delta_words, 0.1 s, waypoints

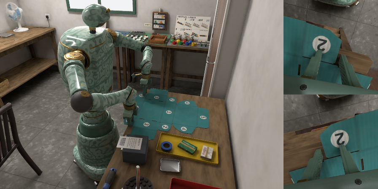R -68 779 928, 1 100 9, 26 -9 96, 35. L 19 779 1260, -3 99 -10, 26 10 96, 36. Base. Camera 794, 0 53 85, 100 0 0

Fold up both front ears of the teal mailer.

R down 2 away 2 tipaway 0 open 1 L left 1 down 2 near 2 ccw 1 open 1 B500500500
